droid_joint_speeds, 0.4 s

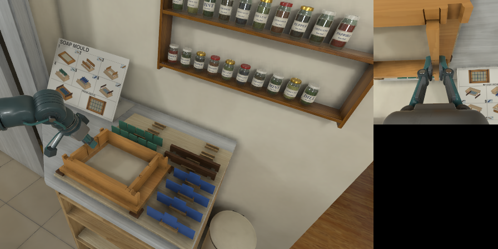R joints 35 89 7 4 16 -68 -38, 537 -272 93, 44 0 -90, 1 100 0, 11. Torso joints 615. Camera 142 -755 639, 76 26 -60, 42 -90 13

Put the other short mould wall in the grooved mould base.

[0.00, -0.06, 0.000, 0.000, 0.01, 0.06, -0.01, 1.00, 0.000]
